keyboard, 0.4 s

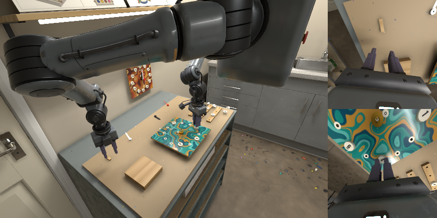R 146 553 733, 1 100 0, -46 0 89, 12. L -277 530 522, 0 100 0, 85 0 52, 36. Base. Camera 633, -4 52 85, 100 7 0

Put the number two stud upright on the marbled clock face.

R> d45 r13 w50 z24
